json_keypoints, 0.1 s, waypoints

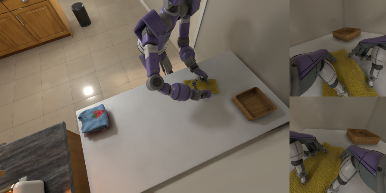R 476 -100 816, -29 36 -89, 77 64 1, 72, tips 15 -13 123, 15 106 124, 6 44 74, -10 40 66. L 427 -42 820, 29 -33 -90, -77 -64 -1, 72, tips 15 13 123, 15 -106 124, 6 -43 74, -10 -41 66. Base. Camera 565 -756 1833, -37 30 -88, 75 66 -9
{"right": {"points": [511.2, -142.5, 922.7, 441.0, -129.2, 815.8, 511.7, -70.0, 816.6], "thumb": [14.8, -12.6, 122.7], "index": [14.9, 105.7, 123.7], "middle": [6.4, 43.5, 74.4], "ring": [-9.8, 40.2, 65.8]}, "left": {"points": [392.7, -2.4, 927.5, 391.7, -71.4, 819.1, 462.4, -12.8, 820.1], "thumb": [15.0, 12.5, 122.8], "index": [14.7, -105.6, 123.7], "middle": [6.1, -43.1, 74.1], "ring": [-9.9, -40.6, 65.9]}, "base": [0.0, 0.0, 0.000]}

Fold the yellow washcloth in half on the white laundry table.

{"right": {"points": [509.2, -139.7, 921.5, 439.9, -127.5, 814.0, 510.2, -68.7, 814.4], "thumb": [14.9, -12.5, 122.7], "index": [14.9, 105.9, 123.7], "middle": [6.3, 43.5, 73.0], "ring": [-9.8, 41.1, 65.3]}, "left": {"points": [392.9, -3.4, 926.5, 392.1, -71.2, 817.5, 462.3, -12.8, 818.9], "thumb": [15.7, 12.6, 122.8], "index": [14.7, -105.5, 123.8], "middle": [6.7, -43.3, 73.8], "ring": [-9.9, -40.1, 65.4]}, "base": [-0.3, 0.1, 0.000]}
